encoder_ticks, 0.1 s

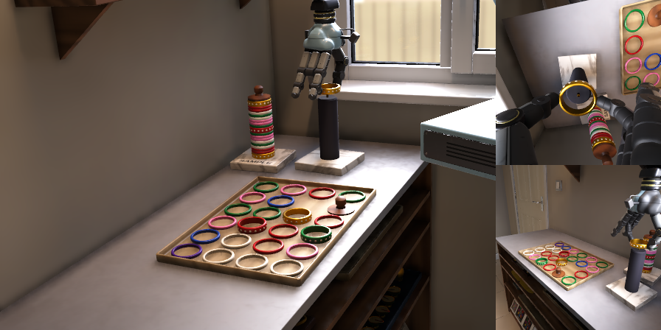R joints 14 30 18 105 -12 47 -92, 698 -1 236, 0 0 -100, -21 98 0, 63, tips 0 -45 170, 30 111 169, 0 42 171, -30 107 171. Torso joints 523. Camera -700 1263 671, 78 -54 -33, -59 -80 -8
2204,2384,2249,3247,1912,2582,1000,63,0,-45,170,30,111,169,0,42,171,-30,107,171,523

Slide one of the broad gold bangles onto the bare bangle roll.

2200,2396,2246,3247,1907,2570,1005,48,0,-41,170,30,113,168,0,34,170,-30,112,167,523
